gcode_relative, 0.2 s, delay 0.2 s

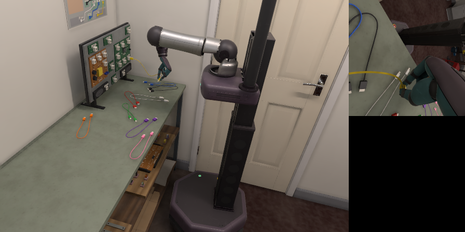R 429 -285 971, 41 39 -82, -91 12 -40, 0, tips 15 37 125, 16 55 126, 7 45 63, -10 43 56, -22 42 51. Base. Camera 144 1252 1667, 9 -84 -53, -99 -15 7

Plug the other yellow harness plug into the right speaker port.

G91 G1 X11.0 Y0.8 Z0.3 A2.2 B-1.2 C-7.8 S0.0
